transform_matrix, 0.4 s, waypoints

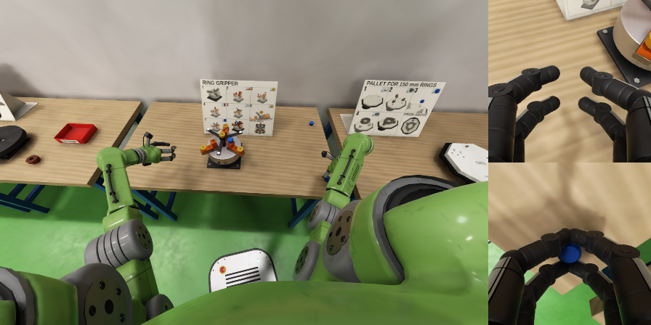R 391 -498 40, 0 0 -100, 56 -83 0, 0, tips 19 -4 146, 18 6 147, -18 4 146, -18 -6 146. L 641 228 142, 61 -46 -64, -60 -80 0, 19, tips 18 18 147, 18 -18 147, -18 -18 147, -18 18 146. Base. Camera 103 -16 744, 55 -11 -83, -21 -98 0
right matrix: 0.827 0.563 0.002 0.391 0.563 -0.827 -0.003 -0.498 0.000 0.004 -1.000 0.040; gripper: 0.000; thumb: 0.019 -0.004 0.146; index: 0.018 0.006 0.147; middle: -0.018 0.004 0.146; ring: -0.018 -0.006 0.146
left matrix: 0.511 -0.604 0.612 0.641 -0.387 -0.797 -0.463 0.228 0.767 -0.001 -0.641 0.142; gripper: 0.019; thumb: 0.018 0.018 0.147; index: 0.018 -0.018 0.147; middle: -0.018 -0.018 0.147; ring: -0.018 0.018 0.146
base: 0.000 0.000 0.000

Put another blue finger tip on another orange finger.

right matrix: 0.826 0.563 0.001 0.391 0.563 -0.826 0.000 -0.498 0.000 0.001 -1.000 0.055; thumb: 0.018 0.026 0.125; index: 0.018 -0.037 0.113; middle: -0.018 -0.037 0.113; ring: -0.018 0.035 0.114
left matrix: 0.511 -0.604 0.612 0.641 -0.387 -0.797 -0.463 0.228 0.768 -0.001 -0.641 0.142; gripper: 0.020; middle: -0.018 -0.018 0.146
